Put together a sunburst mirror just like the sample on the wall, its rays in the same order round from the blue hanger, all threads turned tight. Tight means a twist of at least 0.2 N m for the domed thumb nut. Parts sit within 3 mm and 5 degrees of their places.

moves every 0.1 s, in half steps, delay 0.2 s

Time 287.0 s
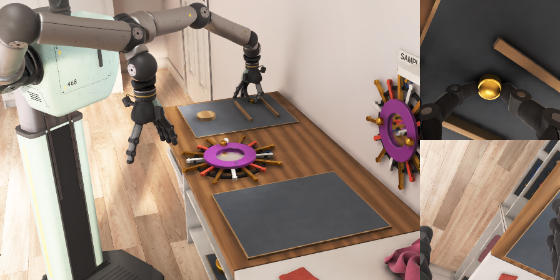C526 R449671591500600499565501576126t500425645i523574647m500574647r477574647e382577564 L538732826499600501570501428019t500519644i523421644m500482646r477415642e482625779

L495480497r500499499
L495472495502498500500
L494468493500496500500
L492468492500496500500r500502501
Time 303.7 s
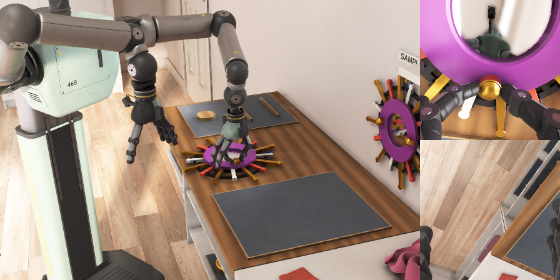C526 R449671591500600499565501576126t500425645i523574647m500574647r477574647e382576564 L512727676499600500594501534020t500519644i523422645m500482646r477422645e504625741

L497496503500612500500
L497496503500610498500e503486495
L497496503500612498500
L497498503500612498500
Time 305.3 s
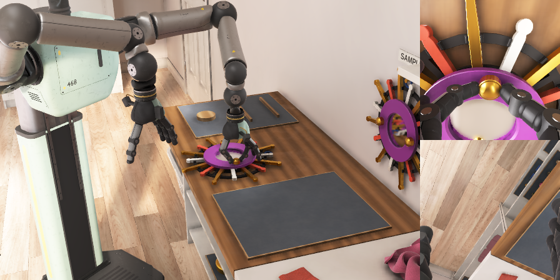C526 R449671591500600499565501576126t500425645i523574647m500574647r477574647e382576564 L512727676499600501404499472020t500519644i523422645m500482646r477422645e505616737

Lt500480491m500531485
L498496502t500493498m500511497
Lt500501500m500500501
L498496500m500499500
L498496500
Lt500500499m500500499
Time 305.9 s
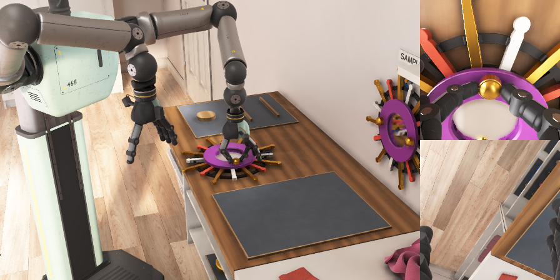C526 R449671591500600499565501576126t500425645i523574647m500574647r477574647e382576564 L512727676499600500404500474021t500520644i523422645m500482646r477422645e505616738

Lt500502499i500498499m500497499r500498499
Lt500506500i500491496m500493500r500491495
Lt500507500i500487493r500486492
Lt500505501i500483490r500484490
Li500484489r500484490
Li500488491r500488491
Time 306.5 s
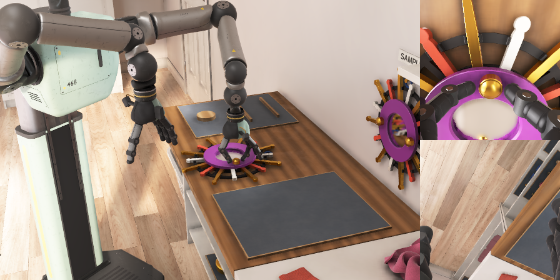C526 R449671592500600499565501576126t500425645i523574647m500574647r477574647e382576564 L512727676499600501404499474033t500526644i523415642m500475646r477416642e505616738

L498496500500496500500i500493494r500492494
L498494500500478500500i500496497
L498492500500452500500r500498498
L496494501500424500500
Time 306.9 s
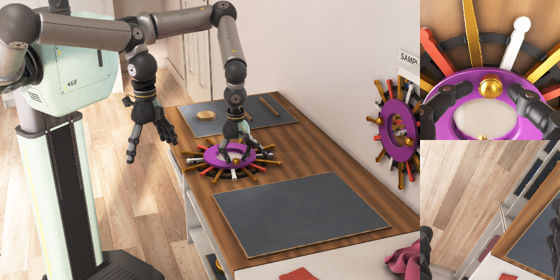C526 R449671591500600499565501576126t500425645i523574647m500574647r477574647e382576564 L512727676499600501404499473038t500529645i523401632m500473646r477401632e505616738

L496496501500400500500
L498498500500390500500r500499499
L498498500500390500500e500506500
L498498500502390500500
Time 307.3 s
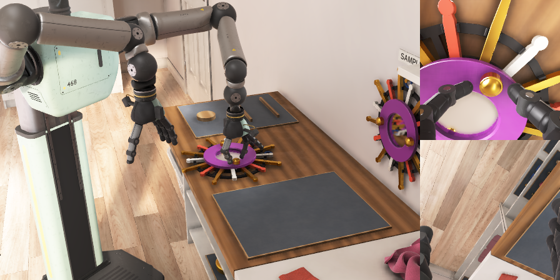C526 R449671591500600499565501576126t500425645i523574647m500574647r477574647e382576564 L512726676499600500424500435038t500529645i523397629m500473646r477398630e505618740

L496496499500392502500
L496498499500388502500
L497498503502390500500e502504498
L498498500502390500500
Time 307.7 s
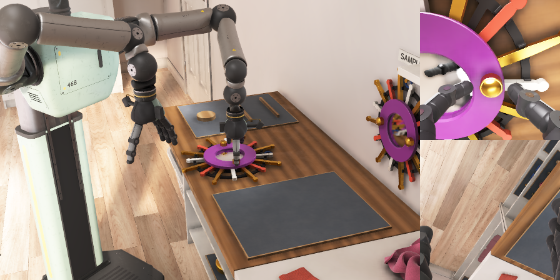C526 R449671591500600499565501576126t500425645i523574647m500574647r477574647e382577564 L512726676500600500497500400038t500529645i523398629m500473646r477397629e504620740

L498498498500390500500
L496498499500388500500
L496496499500388500500
L498498498500390502500e502504498
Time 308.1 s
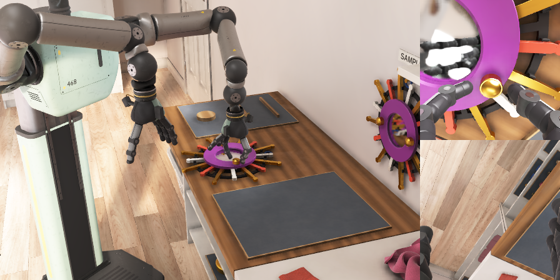C526 R449671591500600499565501576126t500425645i523574647m500574647r477574647e382576564 L512726676499600500579501438038t500529645i523398629m500473646r477397629e504622741

L498498498500390502500
L498496498500390500500
L496498501500390500500
L498498500500388502500e502504498
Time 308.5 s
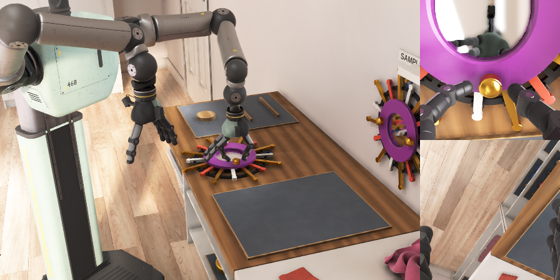C526 R449671592500600499565501576126t500425645i523574647m500574647r477574647e382577564 L511726676499600500599501517038t500529645i523398629m500473646r477397629e504623741

L498498498500390502500
L498496498502390500500
L498498500502388500500
L498498498500390500500
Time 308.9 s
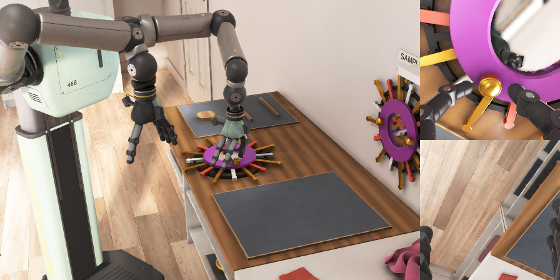C526 R449671592500600499565501576126t500425645i523574647m500574647r477574647e382577564 L511726676499600500554501584038t500529645i523398629m500473646r477397629e504625742

L498498500500390500500e500502500
L498498500500388502500
L500498498500388500500
L498500500500390500500
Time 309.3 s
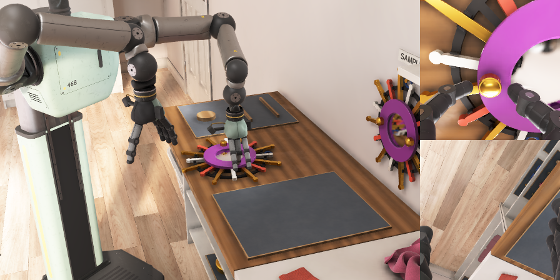C526 R449671591500600499565501576126t500425645i523574647m500574647r477574647e382577564 L511726676500600501474499597038t500529645i523398629m500473646r477397629e504627742

L498500500500394500500e500504500
L498502500500412500500
L498500500500436500500
L498500500500466500500
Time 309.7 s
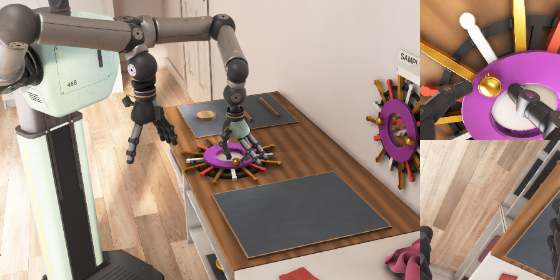C526 R449671591500600499565501576126t500425645i523574647m500574647r477574647e382577564 L512726676499600500411499546038t500529645i523398629m500473646r477397629e504628743

hold
hold
hold
L496500499t500497500m500502500
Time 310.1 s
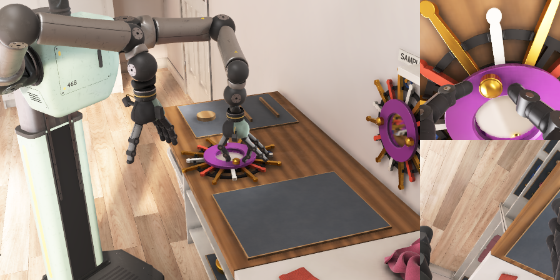C526 R449671591500600499565501576126t500425645i523574647m500574647r477574647e382577564 L512727676500600500402500518038t500529645i523398629m500473646r477397629e504629743

L496502499t500495500m500504500
L496502501
Lt500495500m500504500
Lt500495500m500504500
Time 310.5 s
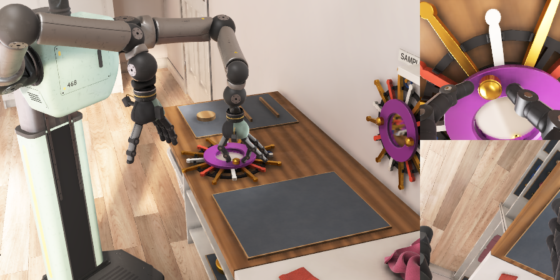C526 R449671591500600499565501576126t500425645i523574647m500574647r477574647e382577564 L512727675500600500402500518033t500526645i523398629m500475646r477397629e504629743

Lt500495500m500504500
Lt500495500m500504500
Lt500501500m500504500
Lt500490497i500501501m500514495r500502502
L498498500500504500500t500480491i500504503m500529486r500505504
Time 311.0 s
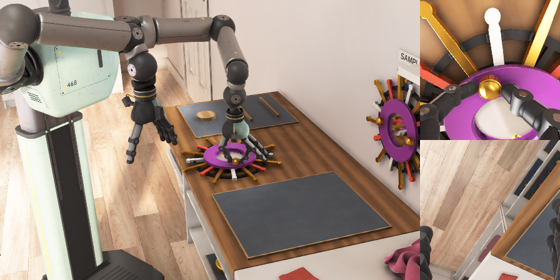C526 R449671591500600499565501576126t500425645i523574647m500574647r477574647e382577564 L511727676500600500402500519024t500521645i523398629m500480647r477397629e504629743

L498498498500522500500t500471485i500507506m500540476r500506505
L498496498500546500500t500472486m500538477r500506505
L498496498500576500500i500506505m500539477r500506505
L498496498500600498500i500506505r500506505e503490493
L496496499500610498500i500506505r500507505
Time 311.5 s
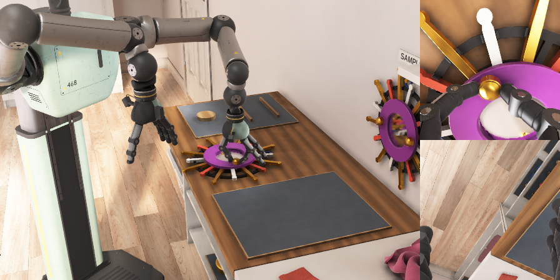C526 R449671591500600499565501576126t500425645i523574647m500574647r477574647e382577564 L511728676499600500404499529020t500519644i523402633m500482645r477402633e504629743

L496496499500612500500r500507504
L496496499500610500500i500503502r500506504
L496496499500610500500r500507504e503488493
L496496499500610498500r500507504
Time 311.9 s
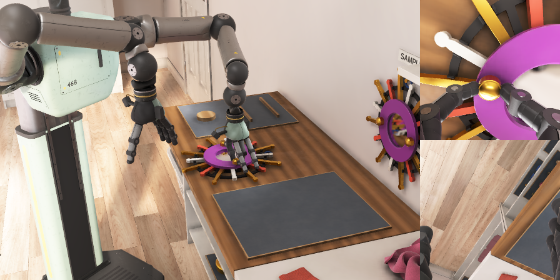C526 R449671592500600499565501576126t500425645i523574647m500574647r477574647e382576564 L511728676499600501459499591020t500519644i523410639m500482645r477410639e504628742

L496496499500612498500i500499499r500504502
L494496499500612500500r500503501
L494496499500610500500r500503501e504488491
L494496501500610500500
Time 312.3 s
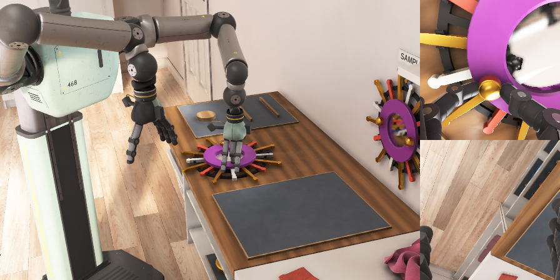C526 R449671591500600499565501576126t500425645i523574647m500574647r477574647e382577564 L512728676500600500540500592020t500519644i523413641m500482645r477418643e504626742

L494496501500612498500r500503501
L494496501500612498500
L494496501500614500500e505488493
L496496501500612500500
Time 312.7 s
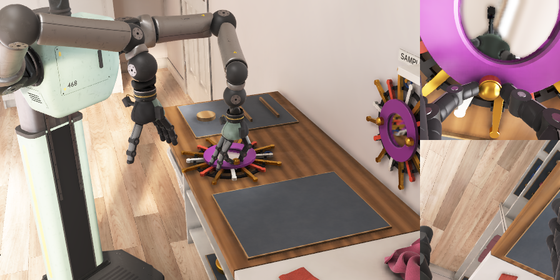C526 R449671591500600499565501576126t500425645i523574647m500574647r477574647e382577564 L511728676500600500594500533020t500519644i523416643m500482645r477421644e504624741

L496496501500612500500
L497496503500610498500
L497496503500612498500e503486495
L497496503500610498500
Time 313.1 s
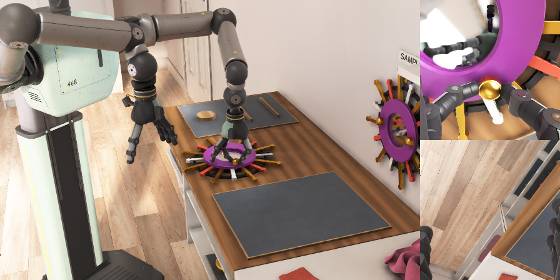C526 R449671591500600499565501576126t500425645i523574647m500574647r477574647e382576564 L511728676499600500588501452020t500519644i523416643m500482645r477422645e505623740

L498498502500612498500
L498496502500612498500
L498496502500612498500e501488494
L498498502500614500500
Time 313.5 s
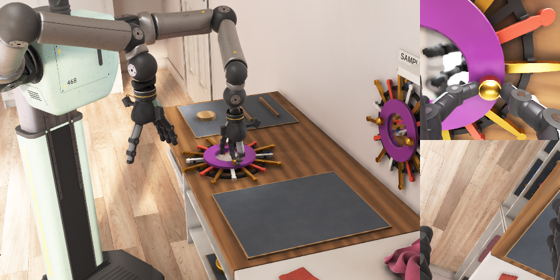C526 R449671591500600499565501576126t500425645i523574647m500574647r477574647e382576564 L511728676499600500523500403020t500519644i523416643m500482645r477422645e505620740

L498496502500612500500e501500496
L500496502500612498500
L498498502500608498500
L498496500500590498500
